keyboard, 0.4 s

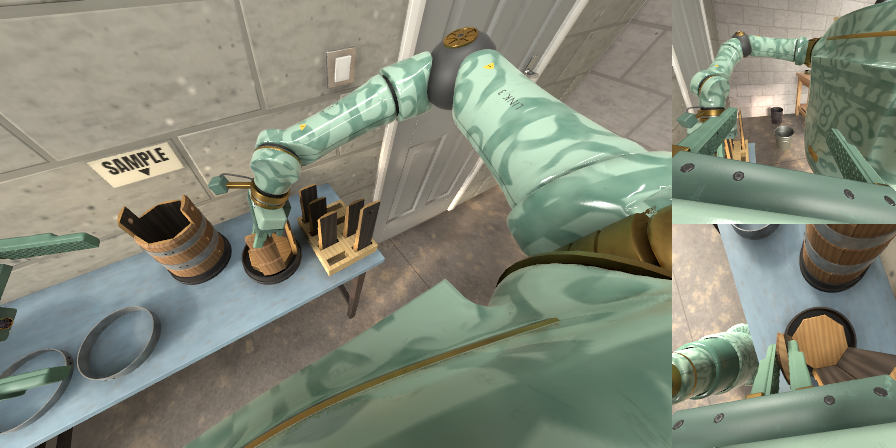R -174 420 269, -38 91 -17, -39 1 92, 12. L -254 210 66, 97 7 24, 23 19 -96, 110. Base. Head -30 53. Camera 627, 0 80 60, 100 0 0

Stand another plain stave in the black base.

R> a2 f8 w1 x3
